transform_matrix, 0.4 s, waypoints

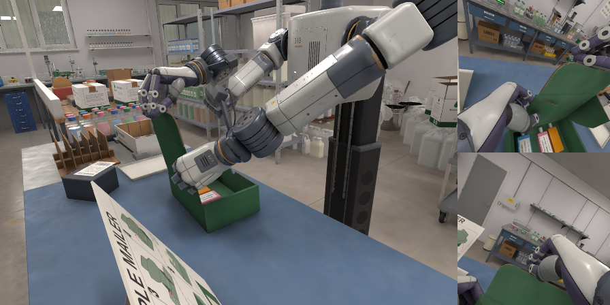R 651 133 306, 56 28 -78, 79 9 60, 0, tips 14 42 124, 22 52 126, 4 50 125, -13 51 122, -27 53 109. L 594 166 171, -6 -86 -51, -97 -8 24, 1, tips 14 -39 123, 22 -55 123, 4 -56 121, -12 -57 120, -28 -58 109. Base. Camera 743 761 428, -37 -86 -35, -91 41 -5
right matrix: -0.239 0.794 0.560 0.651 0.957 0.094 0.275 0.133 0.166 0.601 -0.782 0.306; gripper: 0.000; thumb: 0.014 0.042 0.124; index: 0.022 0.052 0.126; middle: 0.004 0.050 0.125; ring: -0.013 0.051 0.122; little: -0.027 0.053 0.109
left matrix: 0.247 -0.967 -0.059 0.594 -0.505 -0.076 -0.860 0.166 0.827 0.242 -0.508 0.171; gripper: 0.001; thumb: 0.014 -0.039 0.123; index: 0.022 -0.055 0.123; middle: 0.004 -0.056 0.121; ring: -0.012 -0.057 0.120; little: -0.028 -0.058 0.109
base: 0.000 0.000 0.000

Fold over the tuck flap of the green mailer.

right matrix: -0.223 0.798 0.560 0.614 0.960 0.080 0.268 0.128 0.169 0.597 -0.784 0.297; thumb: 0.015 0.045 0.122; index: 0.022 0.049 0.125; ring: -0.013 0.052 0.122
left matrix: 0.254 -0.965 -0.062 0.593 -0.508 -0.079 -0.858 0.165 0.823 0.249 -0.511 0.164; gripper: 0.000; thumb: 0.011 -0.058 0.114; index: 0.021 -0.047 0.120; middle: 0.004 -0.048 0.116; ring: -0.012 -0.054 0.120
base: 0.000 0.000 0.001
